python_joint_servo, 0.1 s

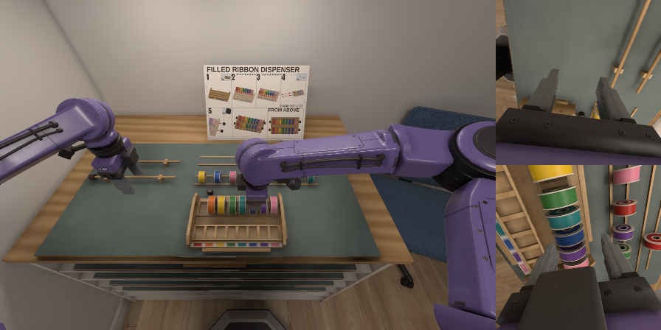R joints 109 25 75 113 -66 -90 25, 448 -19 105, 26 0 -97, 97 0 26, 66. L joints 109 71 79 110 -44 -114 -13, 466 323 145, 0 -1 -100, 100 0 0, 57. Torso joints 700. Base. Camera 128 1 593, 66 0 -75, 0 -100 0
right.servo_j([1.897, 0.436, 1.300, 1.975, -1.149, -1.578, 0.431])
right.gripper.move(0.066)
left.servo_j([1.895, 1.235, 1.370, 1.920, -0.772, -1.997, -0.230])
left.gripper.move(0.057)
torso.move(0.700)
base.move(0.000, 0.000, 0.000)

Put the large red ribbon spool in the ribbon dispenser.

right.servo_j([1.881, 0.485, 1.334, 1.827, -1.102, -1.615, 0.248])
right.gripper.move(0.068)
left.servo_j([1.894, 1.233, 1.370, 1.917, -0.772, -1.997, -0.231])
